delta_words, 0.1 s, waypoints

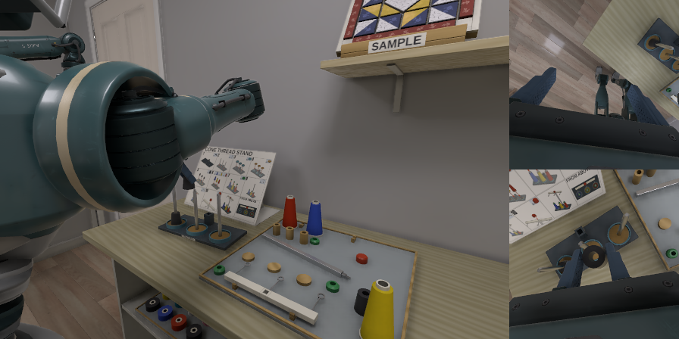R -213 197 765, 43 83 36, 64 1 -77, 35. L -581 -13 850, 0 100 0, 98 0 -20, 110. Base. Camera 1217, 0 22 98, 100 1 0

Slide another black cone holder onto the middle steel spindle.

R left 11 down 8 away 3 tipaway 0 close 34 L right 0 B500500500
